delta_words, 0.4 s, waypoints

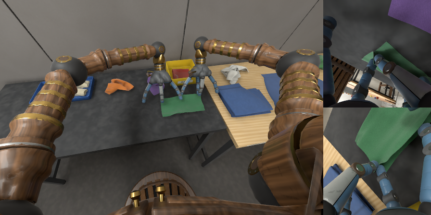R 244 605 555, 8 86 -50, -2 50 87, 0, tips 0 -9 181, 116 0 177, 2 8 183, -115 0 177. L 3 605 498, 8 87 -49, -1 49 87, 0, tips 0 5 181, 115 0 177, 0 -11 182, -115 0 177. Base. Head -10 54. Camera 647, 0 81 58, 100 0 0

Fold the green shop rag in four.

R right 0 tipaway 0t500518489i500500500m499474485r500500500 L right 0t500482490i500500500m500526484r500500500 B500500500
